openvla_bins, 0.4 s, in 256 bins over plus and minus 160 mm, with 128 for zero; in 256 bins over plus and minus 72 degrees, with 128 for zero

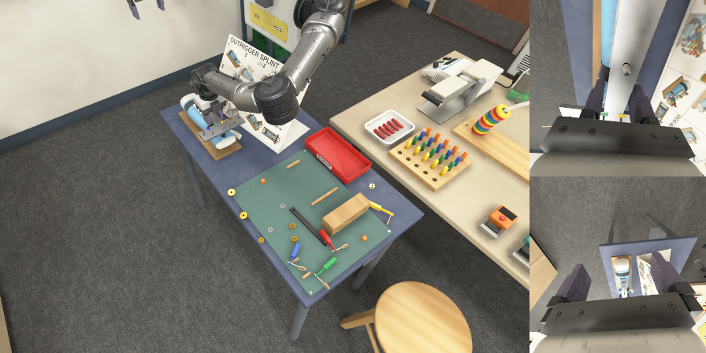R -442 -633 1205, 1 60 80, 76 -52 38, 94. L -190 -219 1168, 0 60 80, 81 -47 34, 40. Base. Camera 927, -1 -60 -80

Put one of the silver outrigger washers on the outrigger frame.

128 128 128 128 128 128 255 142 124 94 128 128 128 108 128 128 128
